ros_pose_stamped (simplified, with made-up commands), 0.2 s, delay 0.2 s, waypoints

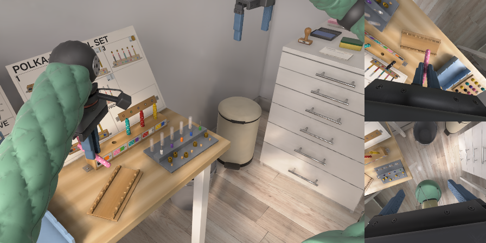R 637 -81 308, 0 0 -100, 0 -100 0, 110. L 634 443 156, -1 1 -100, -57 82 1, 11. Camera 108 635 620, 61 -53 -59, -65 -76 1
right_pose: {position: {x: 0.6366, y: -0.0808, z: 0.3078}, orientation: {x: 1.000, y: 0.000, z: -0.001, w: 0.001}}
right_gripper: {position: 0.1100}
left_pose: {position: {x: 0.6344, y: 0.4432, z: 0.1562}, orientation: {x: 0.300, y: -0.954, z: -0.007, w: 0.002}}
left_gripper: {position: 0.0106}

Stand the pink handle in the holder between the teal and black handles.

right_pose: {position: {x: 0.6365, y: -0.0807, z: 0.3082}, orientation: {x: 1.000, y: 0.000, z: 0.000, w: 0.001}}
left_pose: {position: {x: 0.6875, y: 0.3975, z: 0.1662}, orientation: {x: 0.299, y: -0.926, z: -0.077, w: -0.218}}
left_gripper: {position: 0.0000}
